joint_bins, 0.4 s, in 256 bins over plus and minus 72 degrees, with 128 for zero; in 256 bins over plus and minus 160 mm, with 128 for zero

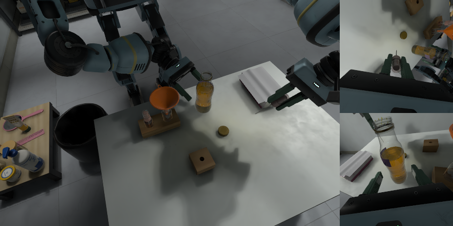R joints 96 2 -119 96 -21 -80 -72, 474 111 74, 84 38 -38, 41 -91 0, 79. L joints 106 25 -56 36 87 -95 -46, 660 270 138, -23 -45 -86, -73 -51 46, 23. Torso joints 162. Base. Camera 862 -95 565, -56 14 -82, 35 93 -8

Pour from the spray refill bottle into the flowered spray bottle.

127 123 130 108 129 143 131 177 128 128 128 128 128 128 128 30 128 128 128 128
